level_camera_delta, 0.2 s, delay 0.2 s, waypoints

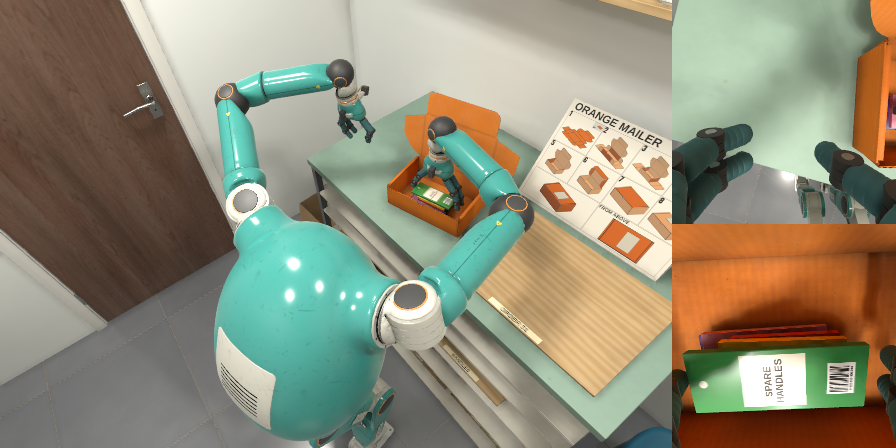R 190 924 885, -1 100 0, 76 1 -65, 126, tips 0 -79 144, 12 77 145, -12 77 145. L -25 792 1032, 14 98 16, 75 0 -67, 45, tips 0 31 146, 12 -31 146, -12 -31 147. Base. Camera 979, -9 75 65, 99 12 0

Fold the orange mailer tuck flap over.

R500494500500500500500t500501500i500500500m500500500 L500500499500500500501t500500499i500500500m500500500 B500500500
